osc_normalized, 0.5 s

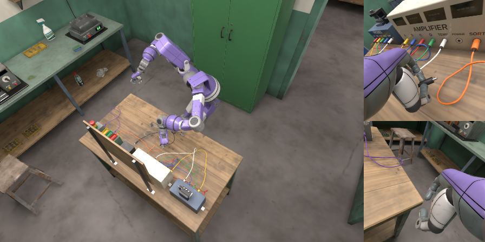R 422 -351 945, 10 21 -97, 91 -42 0, 11, tips 17 28 106, 17 65 108, 7 44 74, -10 40 66. L 476 334 876, 12 -4 -99, -27 -96 1, 0, tips 18 -36 105, 19 -56 107, 7 -45 63, -10 -43 56. Base. Camera 636 1245 2427, -21 -55 -81, -89 46 -8

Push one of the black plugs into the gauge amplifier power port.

[0.000, 0.000, 0.000, 0.000, 0.000, 0.000, 0.77, 0.000, 0.000, 0.000, 0.000, 0.000, 0.000, 0.000, 0.000, 0.000, 0.000, 0.000, 0.000, 0.106, -0.019, 0.004, -0.010, 0.000, 0.566, 1.00, 0.000, 0.000, 0.000, 0.000, 0.000, 0.000, 0.000, 0.000, 0.000, 0.000, 0.000, 0.000, 0.000, 0.000, 0.000]
